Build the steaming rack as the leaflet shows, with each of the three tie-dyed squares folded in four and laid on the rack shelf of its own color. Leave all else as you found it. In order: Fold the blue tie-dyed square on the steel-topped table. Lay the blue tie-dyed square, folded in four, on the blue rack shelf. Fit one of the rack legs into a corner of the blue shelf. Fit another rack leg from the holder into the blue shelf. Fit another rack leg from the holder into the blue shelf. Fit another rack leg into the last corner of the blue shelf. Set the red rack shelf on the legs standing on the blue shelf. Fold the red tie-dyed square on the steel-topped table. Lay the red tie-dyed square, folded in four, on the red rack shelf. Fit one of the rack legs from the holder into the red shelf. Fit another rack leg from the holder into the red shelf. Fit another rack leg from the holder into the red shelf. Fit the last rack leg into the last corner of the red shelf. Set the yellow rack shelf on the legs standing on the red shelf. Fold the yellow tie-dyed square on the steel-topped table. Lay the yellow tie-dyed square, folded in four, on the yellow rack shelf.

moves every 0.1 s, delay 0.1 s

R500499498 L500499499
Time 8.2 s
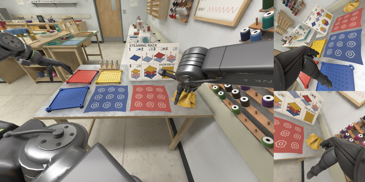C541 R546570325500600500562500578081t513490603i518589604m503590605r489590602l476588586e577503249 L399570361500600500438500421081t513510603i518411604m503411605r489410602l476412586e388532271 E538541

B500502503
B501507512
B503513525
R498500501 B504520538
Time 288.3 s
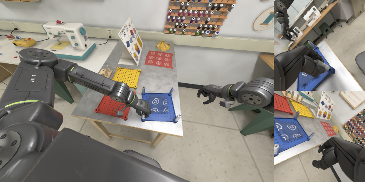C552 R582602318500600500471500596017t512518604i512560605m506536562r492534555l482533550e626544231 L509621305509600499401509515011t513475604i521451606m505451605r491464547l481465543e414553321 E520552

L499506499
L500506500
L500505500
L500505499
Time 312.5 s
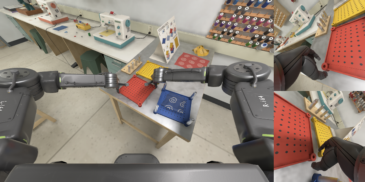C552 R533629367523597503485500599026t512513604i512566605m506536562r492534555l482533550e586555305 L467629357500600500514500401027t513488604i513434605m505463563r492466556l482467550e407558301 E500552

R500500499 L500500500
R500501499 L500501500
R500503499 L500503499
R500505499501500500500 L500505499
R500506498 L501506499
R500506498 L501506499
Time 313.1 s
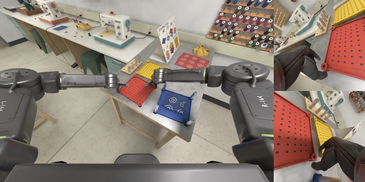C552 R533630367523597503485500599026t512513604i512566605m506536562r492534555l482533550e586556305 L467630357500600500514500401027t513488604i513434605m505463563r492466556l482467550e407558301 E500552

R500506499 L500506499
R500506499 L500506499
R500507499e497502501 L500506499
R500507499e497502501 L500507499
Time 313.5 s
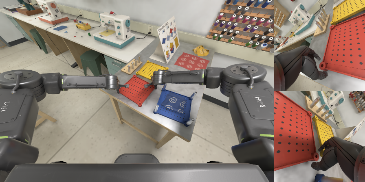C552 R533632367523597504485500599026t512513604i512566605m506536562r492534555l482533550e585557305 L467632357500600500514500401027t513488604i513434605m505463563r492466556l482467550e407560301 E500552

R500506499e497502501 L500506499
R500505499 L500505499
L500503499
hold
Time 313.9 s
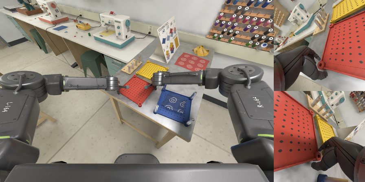C552 R533634367522597504485500599026t512513604i512566605m506536562r492534555l482533550e584558306 L467634357500600500514500401027t513488604i513434605m505463563r492466556l482467550e408561301 E500552

hold
hold
Rt500505500i500496500 Lt500495500i500505500
Ri500495500
Rt500505500i500495500 Lt500495500i500506500
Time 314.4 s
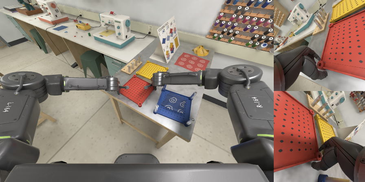C552 R533635367523597504485500599023t512514604i512564605m506536562r492534555l482533550e584558306 L467635357500600500514500401024t513486604i513436606m505463563r492466556l482467550e408561301 E500552

Rt500504500i500495500 Lt500496500i500506500
Rt500504500i500495500 Lt500496500i500506500
Rt500504500i500495500 Li500506500
Rt500504500i500495500 Lt500496500i500506500
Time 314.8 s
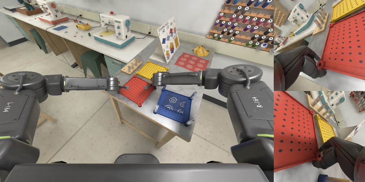C552 R533635367523597504485500599016t512519604i512558605m506536562r492534555l482533550e584558306 L467635357500600500514500401015t513481604i513443606m505463563r492466556l482467550e408561301 E500552

Rt500499500i500495500 Lt500496500i500506500
Rt500499500i500497500 Lt500501500i500503499
Rt501505499i501496499 Lt500496499i501507498m500500499r500500499
Rm500500498r500500498l500500498 Lt501491498i502510497m500500497r500500497l501500498
Rt501507499i501496499m500500497 Lt501490498
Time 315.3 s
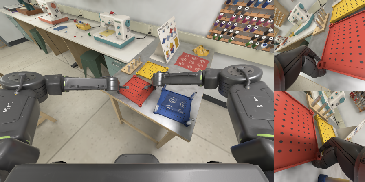C552 R533635367523597504485500599013t512520604i513555605m506536562r492534555l482533550e584558306 L467635357500600500514500401013t513480604i513447605m505463562r492466555l482467550e408561301 E500552

Rr500500498 Lt501489498m500500497
Rm500500498r500500498l501500498 Lt501491498i501508498m500500497r500500498l501500498
Rt500505499m500500498 Lt500495499i500505499r500500498
Lm500500497r500500498l500500498
Lr500499498
Lt501495499m500500499r500499499l500499499
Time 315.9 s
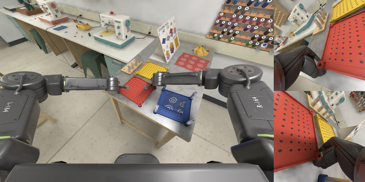C552 R533635367523597504485500599012t512521604i513555605m506536558r492534552l483533547e584558306 L467635357500600500514500401013t512480604i513447606m505463556r492466550l482467546e408561301 E500552

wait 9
R500498499t501505499i500495499r500501499l500501499 L501498499
R500496499 L501496499
R501494499500501501500 L501494499
R500493499 L500493499
R500493498 L500493499
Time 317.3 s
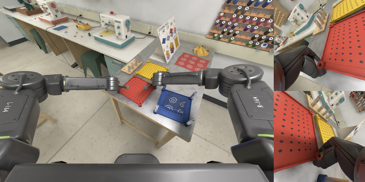C552 R533634367522597504485500599012t512521604i512555605m506536558r492535551l482534546e585558305 L467634357500600500514500401013t513480604i513447606m505463556r492466550l482466546e408561301 E500552

R500493498 L500493499500499500500
R500493498 L500493499
R500494499t502506499i501493498m500501499r500500499 L500494499t501493499i501507498
Rt502507499i501492498m500501498l500500499 Lt501492499i501508498m500500499r500499499l500499499
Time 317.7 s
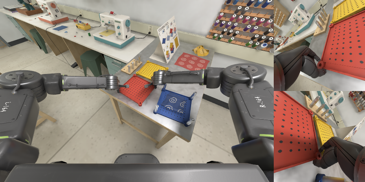C552 R533632367522598503486500599012t512521604i512555605m506536558r492535551l482534546e585557305 L467632357500600500515500401013t513480604i513447606m505463556r492466550l482466546e408560301 E500552

Rt502508498i502491497m500500498r500500498l500500498 L500497499t501491498i501509497m500500498
R500498499t502510498m500500498 Lt502490498i502510497r500499498l500500498
Rt502511497i502490497m500500498r500501498 Lt502489497m500500498l500500498
Rm500500498l500501499 Li502510497m500499498r499499498
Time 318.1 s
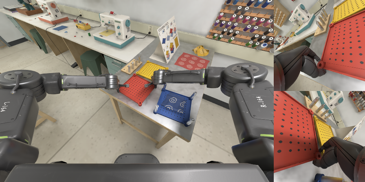C552 R533631367522598503486500599012t513521604i513554605m506537555r492535549l482534544e586556305 L467631357500600500515500401012t512480604i513447606m505463555r492465549l482466545e407560301 E500552

Rm500501498r499501498 Ll500499499
Rt501510498l500501499
R500497499 L501497499
R500495499 L501495499
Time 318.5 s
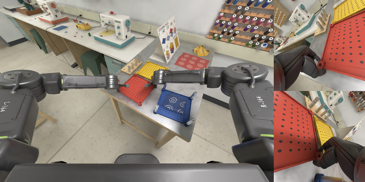C552 R533631367522598503486500599012t513522604i513554605m506538553r491536547l482535543e586556305 L467631357500600500515500401012t513479604i513447606m505462553r491464547l482465543e407559301 E500552

R500490499 L501490499
R499486499 L500486499e498490500
R499481499 L500481499e498489500
R499478498 L500479498e498487500
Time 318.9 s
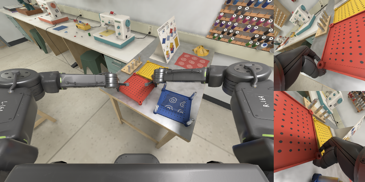C552 R533628367522598504486500599012t512522604i513554605m506538553r491536547l482535543e586555305 L467628357500600500515500401012t513479604i513447606m505462553r491464547l482465543e407558301 E500552

R499477498 L500477499
R499476499 L501476499
R500476498 L501476499500501499500
R500476498 L501476499
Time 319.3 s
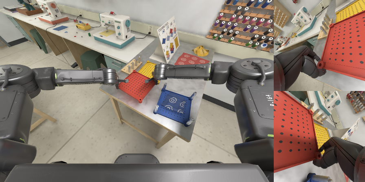C552 R533621367522598503486500599012t512522604i513554605m506538553r491536547l482535543e587551305 L467621357500600500515500401012t513479604i513447606m505462553r491464547l482465543e406554301 E500552

R499476498e501485499 L500476498
R499476499499499499500 L500476498
R499476499 L500477499
R499477499 L500478499
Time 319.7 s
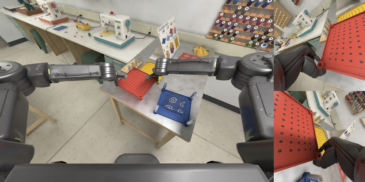C552 R533613367522597503485500599012t512522604i513554605m506538553r491536547l482535543e588547304 L467613357501600500514500401012t513479604i513447606m505462553r491464547l482465543e404551300 E500552

R499481499500500500500 L501481499e502489501
R499486499 L501486498
R500491498 L501491499
R500495498t503510498i501491498
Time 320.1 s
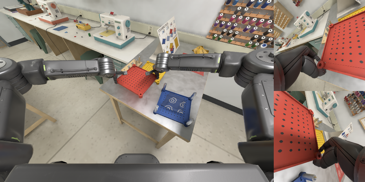C552 R533608367522597503485500599012t512522604i513554605m506538553r491536547l482535543e589544304 L467608357501600500514500401012t513479604i513447606m505462553r491464547l482465543e404548299 E500552

hold
hold
Ri501489497
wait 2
B498495502
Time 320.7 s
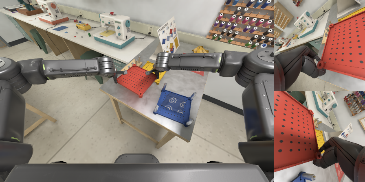C552 R533607367522597503485500599012t512522605i513554605m506538553r491536547l482535543e589543303 L467608357501600500514500401012t513479604i513447606m505462553r491464547l482465543e404547299 E500552

B494487505
B490477508
B486468511
B482460514
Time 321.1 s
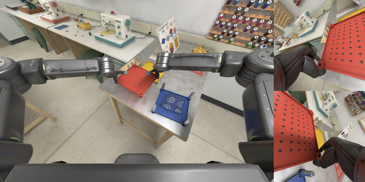C552 R533607366523597503485500599012t512522605i513554605m506538553r491536547l482535543e589543303 L468608357501600500514500401012t513479604i513447606m505462553r491464547l482465543e404547300 E500552

L503498498 B479453516
B477447518
B475443520
B473440521
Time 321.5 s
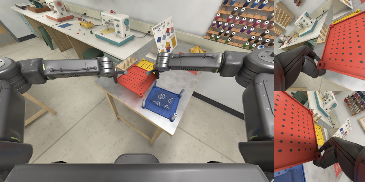C552 R533607367523597503485500599012t512522605i513554605m506538553r491536547l482535543e587543304 L467607357501600500514500401012t513479604i513447606m505462553r491464547l482465543e402547301 E500552

B473438521
Lt503489498 B473437521
B473438521
B474442521
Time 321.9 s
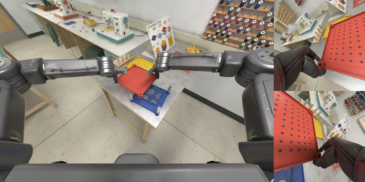C552 R533607367522597503485500599012t512522605i513554605m506538553r491536547l482535543e589543304 L467607357501600500514500401012t513479604i513447606m505462553r491464547l482465543e403547299 E500552

B477446519
B479452516
B482459514
B485466512
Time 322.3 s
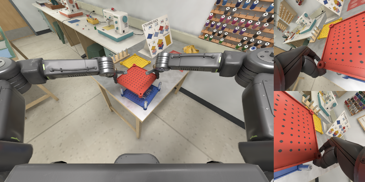C552 R532608367522597503485500599012t512522605i513554605m506538553r491536547l482535543e586543304 L467607357501600500514500401012t513479604i513447606m505462553r491464547l482465543e401547301 E500552

B489475509
B493484505
hold
hold
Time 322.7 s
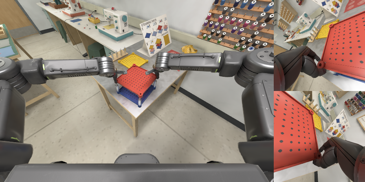C552 R532607367522597503485500599012t512522605i513554605m506538553r491536547l482535543e587543304 L467607357501600500514500401012t513479604i513447606m505462553r491464547l482465543e402547300 E500552

hold
B500500500
R501499498 L501499498
R501501498 L501501498
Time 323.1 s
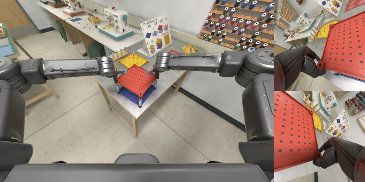C552 R533608367523597503485500599012t512522605i513554605m506538553r491536547l482535543e589543303 L467608357501600500514500401012t513479604i513447606m505462553r491464547l482465543e404547299 E500552

R500504499 L500504499
R498506499 L499506499
R498506499 L499506499
R498506499 L499506499
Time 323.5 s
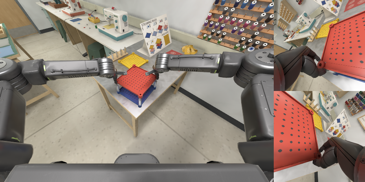C552 R532609367523597503485500599012t513522605i513554605m506538553r491536547l482535543e589544304 L467609357501600500514500401012t513479604i513447606m505462553r491464547l482465543e404548299 E500552

R499505499 L499505499
R499505499 L499505499
R499504499 L499504499
hold
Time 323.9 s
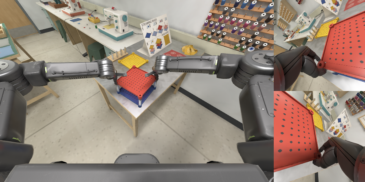C552 R532611367522597503485500599012t513522605i513554605m506538553r491536547l482535543e588545304 L466611357501600500514500401012t513479604i513447606m505462553r491464547l482465543e403549299 E500552

R499501499t502510497i502490497 L500501499
hold
hold
hold
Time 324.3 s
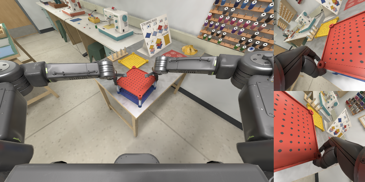C552 R532612367522597503485500599012t513522604i513554605m506538553r491536547l482535543e588546304 L466612357501600500514500401012t513479604i513447606m505462553r491464547l482465543e403550299 E500552

hold
R501498499501500500500 L502499499501500500500
R501499498
R501500498 L502500498
R501501498 L502501498501500500500
R500502499 L501502499
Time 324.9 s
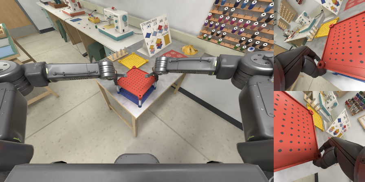C552 R532612367523597504485500599012t513522604i513554605m506538553r491536547l482535543e588546304 L467612357501600501514501401012t513479604i513447606m505462553r491464547l482465543e404550299 E500552

R500502499 L501502499
R500502499 L501502499
R500502499 L501502499
R500502499 L501502499
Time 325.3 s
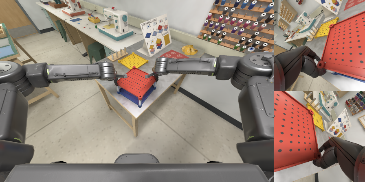C552 R532613367523597504485500599012t513522604i513554605m506538553r491536547l482535543e588547304 L467613357501600501514501401012t513479604i513447606m505462553r491464547l482465543e404551299 E500552

R500502499 L500502499
R499502499 L500502499
R499502499 L500502499
L501503499
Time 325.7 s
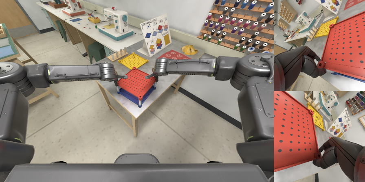C552 R532614367523597504485500599012t513522604i513554605m506538553r491536547l482535543e588547304 L467614357501600501514501401012t513479604i513447606m505462553r491464547l482465543e404551299 E500552

R500502498 L501503499
R500502498 L501503499
R500502498
hold
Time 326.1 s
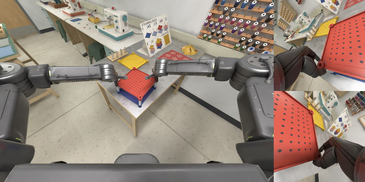C552 R532615367523597504485499599012t513522604i513554605m506538553r491536547l482535543e588548304 L467615357501600501514501401012t513479604i513447606m505462553r491464547l482465543e404552300 E500552

hold
R500499499 L500499499
hold
hold
hold
R500499499 L500499499
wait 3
Rt501509498i501492498 Lt502491498i500508498
Rt500504499i500497499 Lt501496499i500504499
Rt500499500i500501500 Lt500501500i500499500
Rt500499500i500501500 Lt500501500
Rt500498500i500502500 Lt500502500i500498500
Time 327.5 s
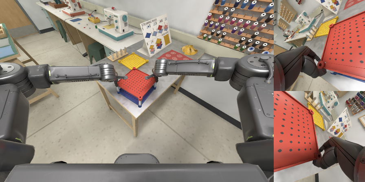C552 R532615367522597504485500599014t512520604i513556605m506538553r491536547l482535543e588548304 L467615357501600501514501401014t513481605i513446606m506462553r491464547l482465543e404552300 E500552

Rt500498500i500502500 Lt500502500i500498500
Rt500495500i500505500 Lt500504500i500495500
Rt500493500i500508500m500499504r500498502l500500502 Lt500508500i500490500m500501504r500500501l500500502
Rt500495500i500507500m500500505r500498505l500499503 Lt500506500m500502506r501502503l500501503
Ri500505500m500500505r500499504l501497504 Lt500502500m500501506r501503505l501502505
Rm499500505l501498504 Lm500500505r500502505l500501503
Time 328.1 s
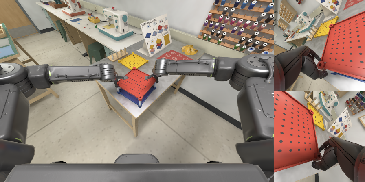C552 R532615367522597504485500599024t512514604i513563605m506537556r491534549l481535545e588548304 L467615357501600501514501401025t513487605i513436606m506463556r491464549l481465544e404552300 E500552

Rr500500502l500500503 Lm500500504r500500503
Rm500499504l500500502 Lr500499503l500500501
Rr500500502 Lr500500502l500500501
Rl501500501 Lr500500502l501501502
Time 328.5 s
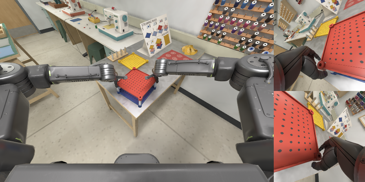C552 R532615367522597504485500599025t512513604i513565605m505537562r491534553l482533549e588548304 L467615357501600501514501401025t513487605i513435606m505464562r492466554l482466548e404552300 E500552

Rr500500502 Ll501501502
Ll500500501
Rl500500501 Ll500500501
Rr500500501
R500497499 L500497499
R500493499 L501493499
R500489499 L501489499
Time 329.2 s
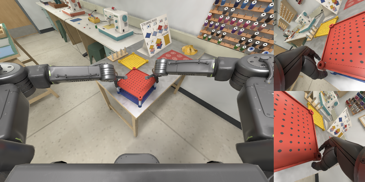C552 R532615367522597504485500599025t512513604i513565605m506537562r491534555l482533550e588548304 L467615357501600501514501401025t513487605i513435606m505464562r492466555l482467550e404552299 E500552

R500486498 L501487498
R500485499 L500486498
R500485499 L500485498
R500489499 L500488499
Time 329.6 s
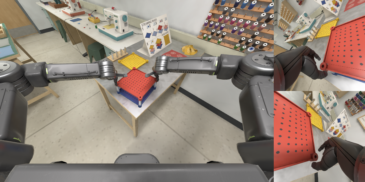C552 R532611367522597504485499599025t512513604i513565605m506537562r491534555l482533550e589546304 L467611357501600501514501401025t513487605i513435606m505464562r492466555l482467550e403550299 E500552

R501493499
hold
hold
hold
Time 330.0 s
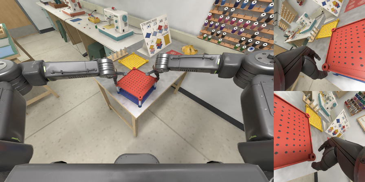C552 R533608367522597504485500599025t512513604i513565605m506537562r491534555l482533550e589545304 L467609357501600501514501401025t513487605i513435606m505464562r492466555l482467550e403549299 E500552

R501498500500498501500t501502500i500498500 L504498497500498500500t500498500i500503500e506496504
R503496501500497503500t501505500i500495500 L509497496500497500500t500495500i500506500e511491507
R507494502499494506500t500505500 L518494493500495500500e518487511
R511492503498492508500t500501500i500498500 L524492490499492501500i500505499e525483514
R514490505497491510500t500504499i500495499m500500499r500500499l500500499 L531489488499490501500t500492499i501509498m500500498r500500498l500500498e533475516
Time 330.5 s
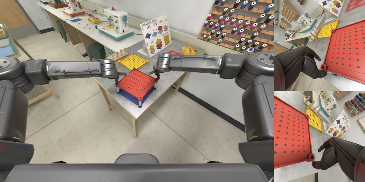C552 R534608368518598504481500598019t513517604i513561605m506537562r491534555l482533550e593545302 L471608356501600501518501402018t513483605i513440606m506464562r492466555l482467550e408546302 E500552

R515488506497490510500t500501500i500499500m499500500r501500500l501500500 L533488487499489501500t500499500i499500500m500499500r500501500l501500500e539470516
R514488506497490510500t500502500i500498500 L532488487499490501500i499498500m500500501e542470514
R512489505497490510500t500506499i500494499m500500499r500500499l500500499 L529490488499491500500r500500501l500500501e537473510
R509491504498493508500t500501500i500499500m501500500r499500500l499500500 L522492490500493500500i500498500e531480507
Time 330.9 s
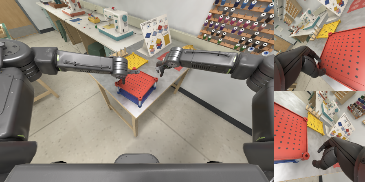C552 R537604370508600502471501596017t513519604i513559605m505536562r492534555l482533550e597544298 L480604352500600500529500404015t513480604i513442605m506463562r492467555l483467550e418537306 E500552

R506494502499495505500t500499500i500502500l499500500 L516494493500495500500e523485504
R503496501500497503500t500497501m500500501r500500501l500500501 L508496495
Rl501500500
hold
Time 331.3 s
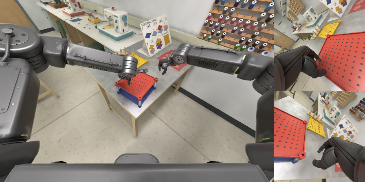C552 R540602371500600500464500593016t513519604i513559605m506536562r491534555l482533550e600545296 L487602350500600500536500407017t513481605i513440605m506464563r492466556l482467550e426531308 E500552

hold
hold
B502494502
B506484505
